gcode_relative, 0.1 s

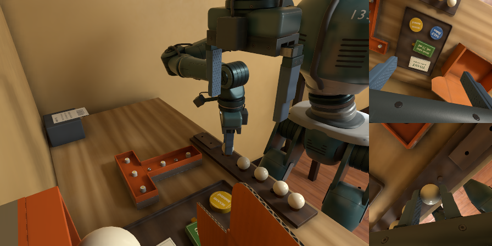R 330 -117 54, 1 -1 -100, -68 -74 0, 31. L 509 62 307, 0 0 -100, 0 100 0, 110. Base. Camera 784 272 452, -54 -70 -48, -78 63 -4

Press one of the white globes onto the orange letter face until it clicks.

T1 G91 G1 X15.9 Y-10.8 Z8.7 A0.0 B0.0 C0.0 S1.4
